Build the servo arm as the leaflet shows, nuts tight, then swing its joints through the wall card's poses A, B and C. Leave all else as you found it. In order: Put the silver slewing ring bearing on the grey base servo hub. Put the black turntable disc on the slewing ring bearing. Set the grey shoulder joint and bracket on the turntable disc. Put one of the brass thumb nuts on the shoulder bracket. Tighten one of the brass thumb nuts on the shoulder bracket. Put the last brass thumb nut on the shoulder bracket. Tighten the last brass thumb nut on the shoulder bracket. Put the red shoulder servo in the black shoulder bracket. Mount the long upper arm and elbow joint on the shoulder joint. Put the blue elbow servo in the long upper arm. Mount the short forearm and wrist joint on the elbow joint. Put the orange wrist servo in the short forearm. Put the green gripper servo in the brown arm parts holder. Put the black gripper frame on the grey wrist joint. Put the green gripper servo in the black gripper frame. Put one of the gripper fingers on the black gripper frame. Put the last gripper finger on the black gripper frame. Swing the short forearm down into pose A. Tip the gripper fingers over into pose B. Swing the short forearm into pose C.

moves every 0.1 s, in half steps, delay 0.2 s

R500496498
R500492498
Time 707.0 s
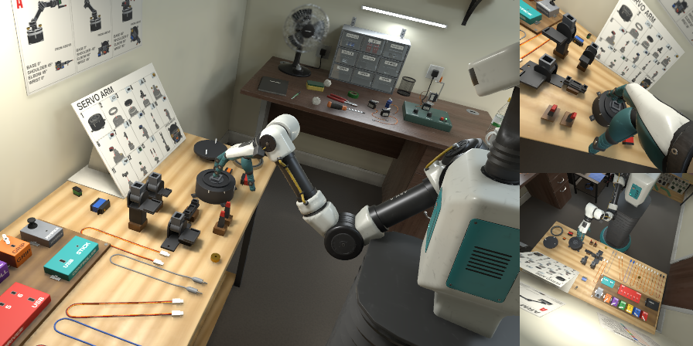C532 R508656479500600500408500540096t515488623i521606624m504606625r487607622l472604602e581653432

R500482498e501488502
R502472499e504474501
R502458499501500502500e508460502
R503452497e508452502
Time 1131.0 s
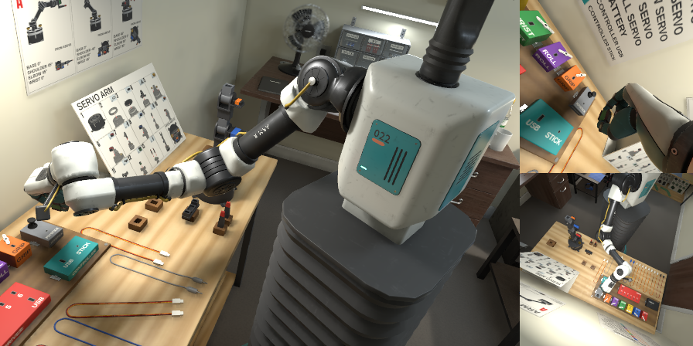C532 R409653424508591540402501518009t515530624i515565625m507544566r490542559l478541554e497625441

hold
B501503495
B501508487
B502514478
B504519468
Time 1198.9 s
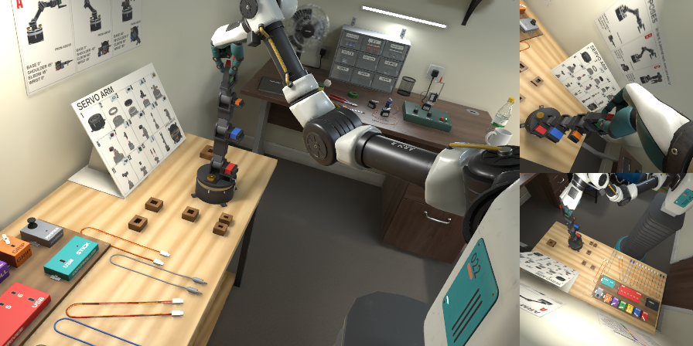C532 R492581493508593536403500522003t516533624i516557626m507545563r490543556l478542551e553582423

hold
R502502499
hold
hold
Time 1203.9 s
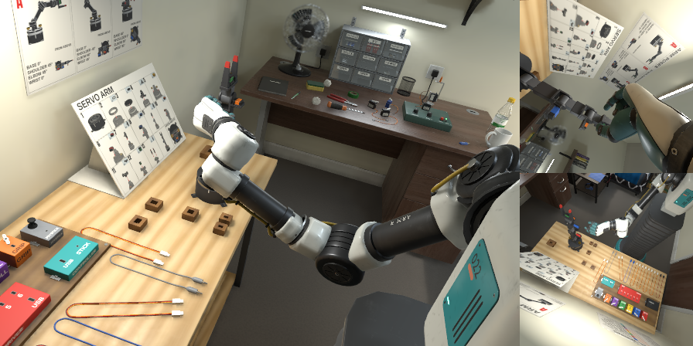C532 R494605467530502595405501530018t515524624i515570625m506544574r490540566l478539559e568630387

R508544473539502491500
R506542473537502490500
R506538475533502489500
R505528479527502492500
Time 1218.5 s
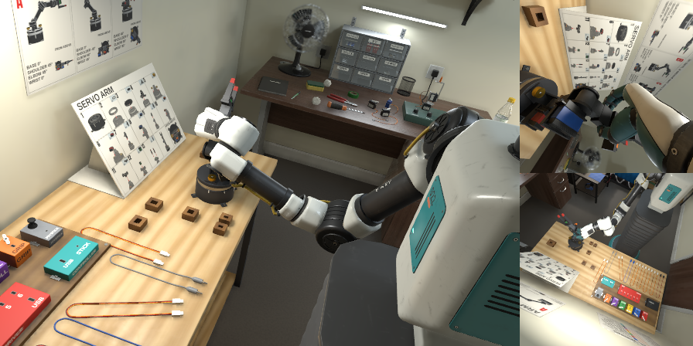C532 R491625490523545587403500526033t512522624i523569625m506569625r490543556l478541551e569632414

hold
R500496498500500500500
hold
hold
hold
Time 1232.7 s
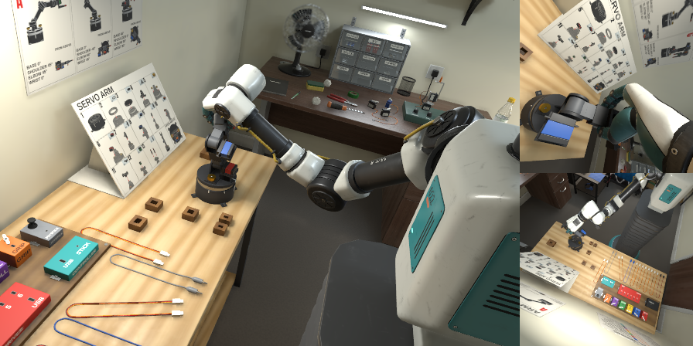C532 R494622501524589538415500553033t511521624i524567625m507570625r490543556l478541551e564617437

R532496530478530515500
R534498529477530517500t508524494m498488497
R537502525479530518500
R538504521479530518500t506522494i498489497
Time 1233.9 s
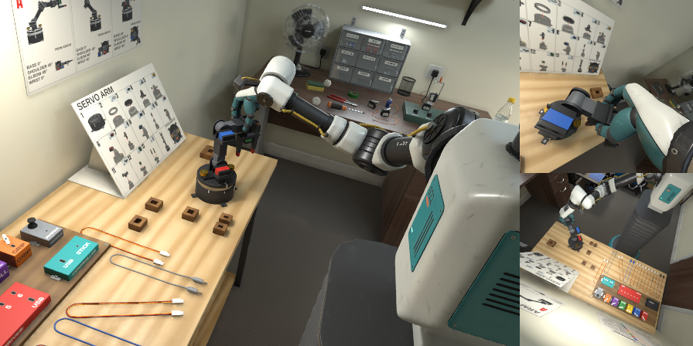C532 R509626510497600498449500586033t517524624i524571625m507572625r490543556l478541551e594602457

hold
hold
R503496497500500500500
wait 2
Rt501521495
Rt500513497i499492498m499492497
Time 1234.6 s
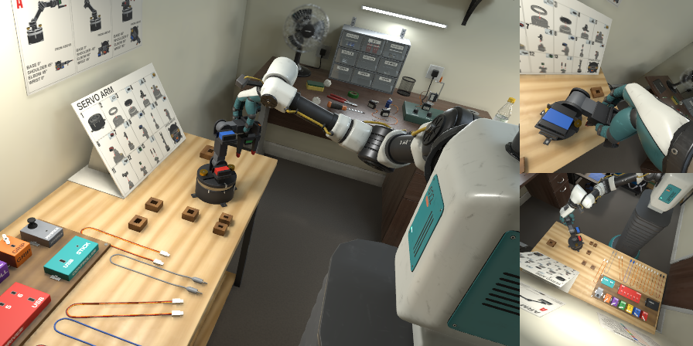C532 R509626509496600497450500587033t516524624i524571626m507571625r490543556l478541551e595601457

Rt500502500i500499500m500499500
Rt500498500i500502500m500502500
R502496499t500496500i500503500m500503500
Rt500492500i500507500m500507500r500499501l500499501
Rt499488500i500511500m500511500r500500503l501498503
Rt499491500i500508500m500508500r500499504l500499504
Rr500498507l500499503
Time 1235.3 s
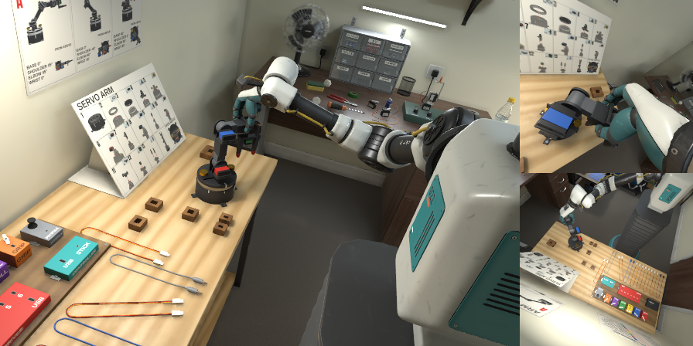C532 R509626510496600497450500587045t516517624i524577626m507578626r490543556l478541551e594602457

Rl501499505
Rr500500503l501499504
Rr500500502l501500504
Rr500500502
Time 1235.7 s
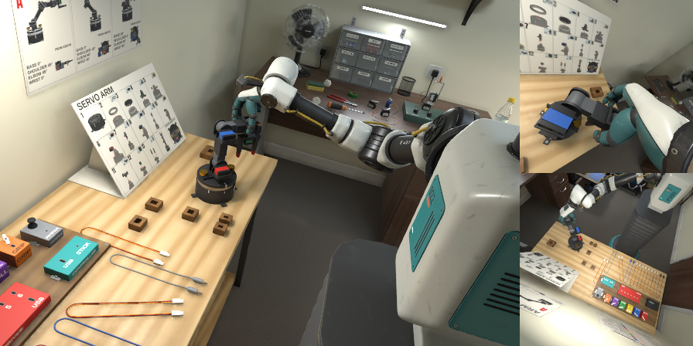C532 R509626510496600497450500587058t515510624i524583626m507584626r490541564l479539557e594602457

hold
Rr500499501
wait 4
R500496498500502500500
hold
hold
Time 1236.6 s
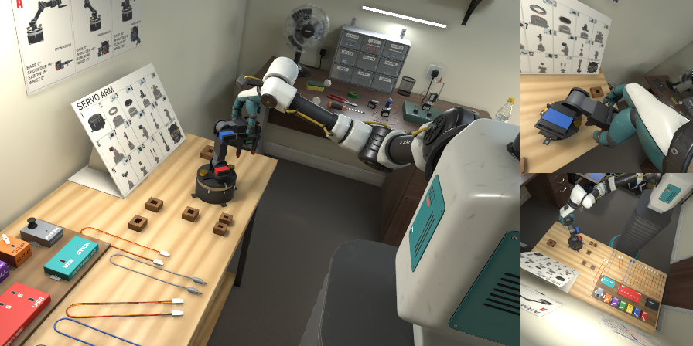C532 R509626510496600497451500587059t515510624i524583626m507584626r490540566l479539560e594602457

R502478499
R507456498
R509434498
R511426496t500494500i500506500m499505500
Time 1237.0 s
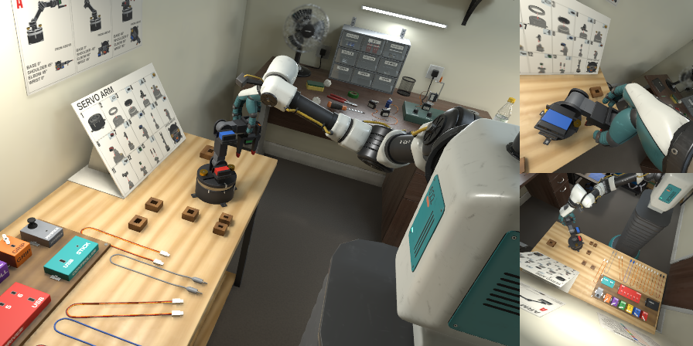C532 R509623510496600497451500587059t515510624i524583626m507584626r490540566l479539560e595600458

R517416498t500487500i500513500m499513500
R520414501502500500500t500495500i500505500m500505500
R510422502t500490500i500510500m500510500
R493436502500500500500
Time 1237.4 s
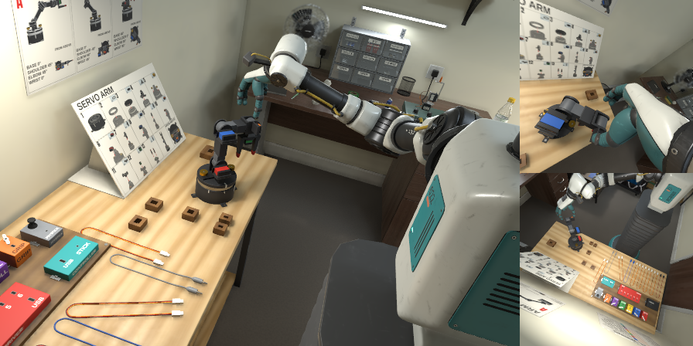C532 R512607510496600498451499587077t515501624i524593626m506593626r490540566l479539560e599587464

R482448498498500500500
R481456493
R489472493
hold
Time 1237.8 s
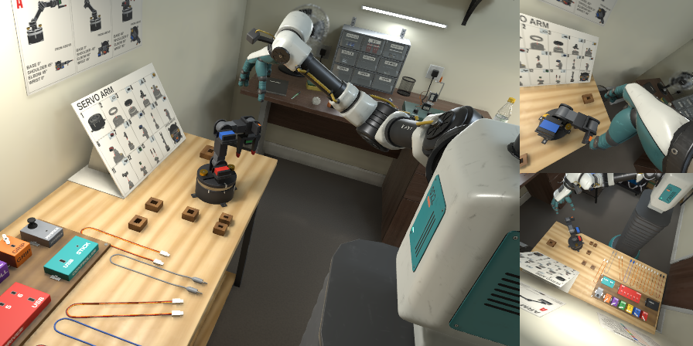C532 R510596510495600498451500587090t515494624i524600626m506599626r490540566l479539560e588590463

R503496497
hold
hold
hold
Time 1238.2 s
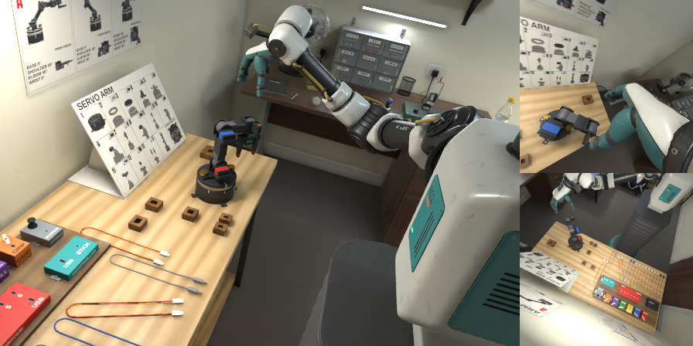C532 R510595510496600498451500587090t515494624i524600626m506599626r490540566l479539560e586591462

hold
hold
hold
hold
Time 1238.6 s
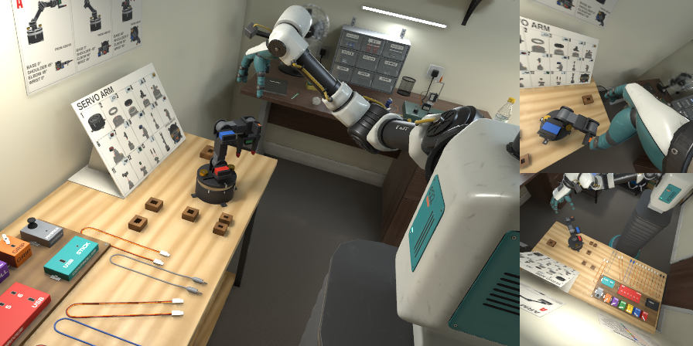C532 R510595510496600498451500587090t515494624i524600626m506599626r490540566l479539560e586591462

hold
hold
hold
hold
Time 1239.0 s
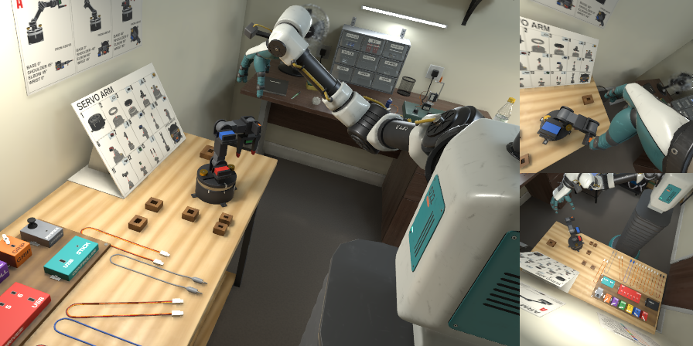C532 R510595510496600498451500587090t515494624i524600626m506599626r490540566l479539560e586591462

done
